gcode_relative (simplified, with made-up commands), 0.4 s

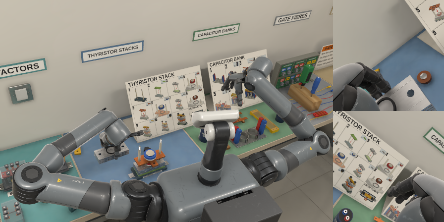R 461 -352 320, 0 0 -100, 100 0 0, 96, tips 17 -13 122, 29 106 123, 6 107 125, -18 107 121. L 467 182 152, 1 -1 -100, -99 -14 -1, 50, tips 16 -14 124, 27 -80 125, 6 -80 124, -13 -41 57. Base. Camera -465 414 1126, 70 -35 -62, -39 -92 7

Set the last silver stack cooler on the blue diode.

T2 G91 G1 X-2.7 Y-62.6 Z49.7 A0.0 B0.0 C0.0 S35.4
T2 M100 (ring) -0.2 -1.7 -1.3
